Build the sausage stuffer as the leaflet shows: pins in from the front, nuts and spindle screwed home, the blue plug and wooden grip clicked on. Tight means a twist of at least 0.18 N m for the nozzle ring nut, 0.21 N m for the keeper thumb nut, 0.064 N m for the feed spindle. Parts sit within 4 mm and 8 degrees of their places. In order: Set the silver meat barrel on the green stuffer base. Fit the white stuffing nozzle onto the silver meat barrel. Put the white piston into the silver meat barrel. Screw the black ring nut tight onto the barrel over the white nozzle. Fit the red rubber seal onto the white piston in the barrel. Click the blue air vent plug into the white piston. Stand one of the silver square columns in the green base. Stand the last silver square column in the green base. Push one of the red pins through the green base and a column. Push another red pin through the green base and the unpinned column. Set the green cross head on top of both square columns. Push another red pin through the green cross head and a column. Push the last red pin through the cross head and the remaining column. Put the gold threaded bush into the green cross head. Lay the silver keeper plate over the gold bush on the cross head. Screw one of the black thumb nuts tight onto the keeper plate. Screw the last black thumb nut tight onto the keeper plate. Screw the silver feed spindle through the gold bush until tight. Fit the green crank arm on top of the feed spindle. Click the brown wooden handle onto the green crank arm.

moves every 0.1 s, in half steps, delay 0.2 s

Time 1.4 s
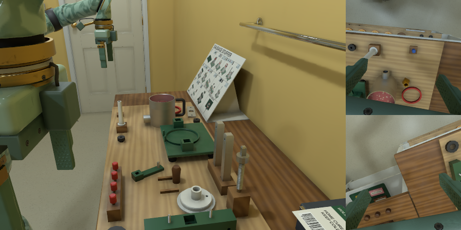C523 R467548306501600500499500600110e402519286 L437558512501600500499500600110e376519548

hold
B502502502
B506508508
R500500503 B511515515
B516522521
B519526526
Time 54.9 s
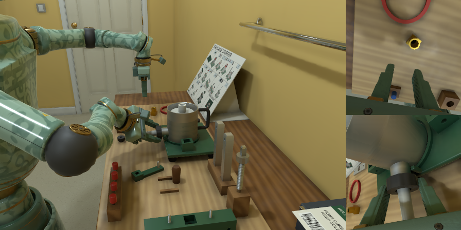C523 R488606456563549560512570430046e452567352 L471596527500600499514499401030e407540564

R499496502542500508500
R500498500522500505500
R500500500506500502511
hold
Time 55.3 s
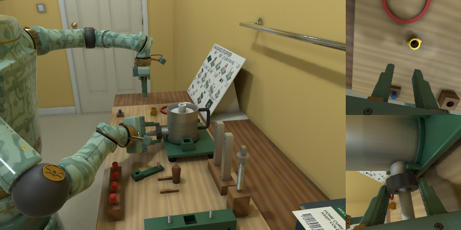C523 R488605457560529574508591459046e442578346 L471596527500600499514499401030e407540564

hold
hold
R497498500498502499500
R498498499489508494500
R500500497474514487500
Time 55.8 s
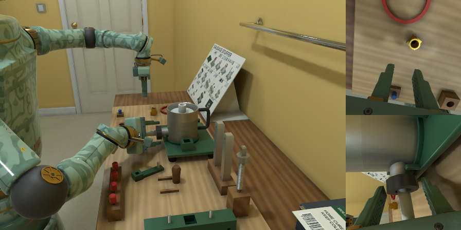C523 R488605457560529574508591458057e442578346 L471596527500600499514499401030e407540564

R503500497454520478500
R504498495434524470500
R501500496417518472500e534490585
R500500497405508477500
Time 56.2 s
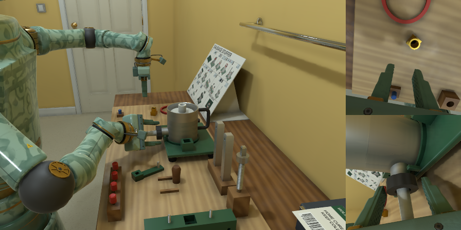C523 R488605456573538558512576436057e446578355 L471596527500600499514499401030e407540564

R500500497399502482500
R499500494397502484500
R499500494397502484500
R498498496397502484500
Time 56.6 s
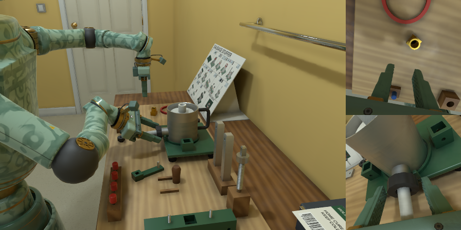C523 R489606455582552526515523404057e451575370 L471596527500600499514499401030e407540563

R498496496397502484500e476512596
R500496497405502484500
R498496499428500488500
R497498497451500491500
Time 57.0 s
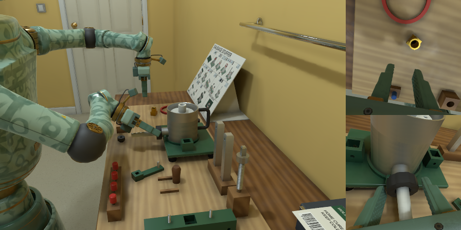C523 R489606454587546485513448415057e449577391 L471596527500600499514499401030e407540563

R498498499475500495500
hold
hold
hold
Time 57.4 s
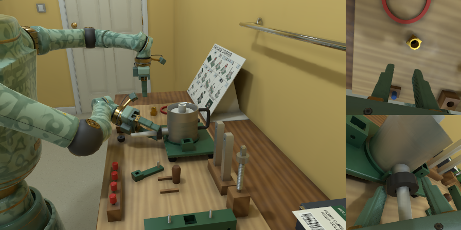C523 R489605454590531469508419442057e445580400 L471596527500600499514499401030e407540563

R501500498500502500496
hold
R500500500500500500496
hold
R500500500500500500496
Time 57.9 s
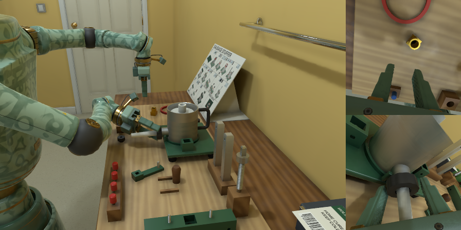C523 R489605454590531468508419442049e445580400 L471596527500600499514499401030e407540563

R498500499502500501500
R500500500515500504496
R500500500532500505500
R500502500556500510500
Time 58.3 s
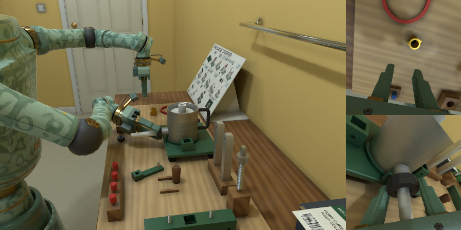C523 R489605454590532469509420441046e445579399 L471596527500600499514499401030e407540563

R499502502577500513500
R499502502584500514500e529480429
R499500502587502514500
R500500503588502515500
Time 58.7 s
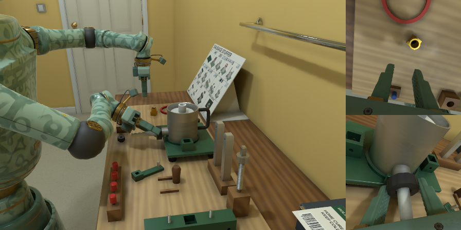C523 R489606454587546485513449415046e449578391 L471596527500600499514499401030e407540563

R500500503587500514500
R500498503588500515500
R500498503587502514500
R500498503587502514500e475514423
